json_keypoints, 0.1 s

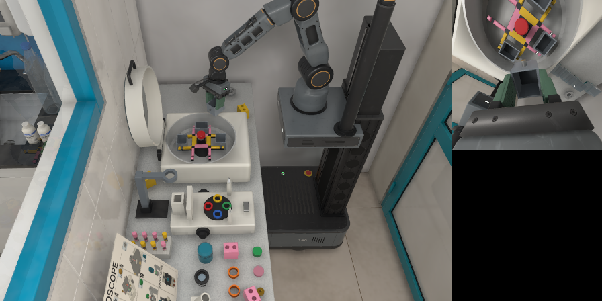R 459 101 250, 10 10 -99, 72 -70 0, 43. Base. Camera 419 1228 1228, 0 -67 -75, -100 1 0
{"arm": {"points": [447.5, 89.2, 368.7, 436.4, 123.0, 249.8, 481.6, 78.8, 249.9]}, "base": [0.0, 0.0, 0.000]}

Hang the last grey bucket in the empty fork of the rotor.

{"arm": {"points": [466.5, 153.0, 349.2, 472.3, 183.5, 230.3, 496.2, 135.9, 231.2]}}
